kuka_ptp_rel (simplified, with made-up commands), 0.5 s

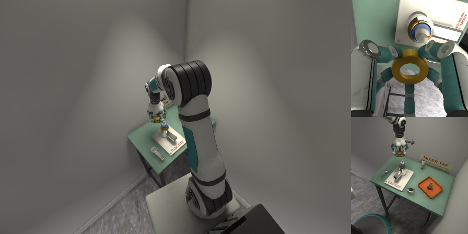R joints 0 26 102 1 52 -156, 595 3 239, 0 1 -100, -91 42 0, 53, tips 0 -33 146, 32 -10 146, 21 29 146, -21 29 146, -33 -10 146. Torso joints 982. Base. Head -26 47. Camera 14 152 887, 61 -30 -74, -44 -90 0

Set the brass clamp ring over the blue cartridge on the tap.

PTP_REL {A1 3.87, A2 3.76, A3 2.08, A4 0.02, A5 -5.97, A6 -12.26}
GRIP(38.4)
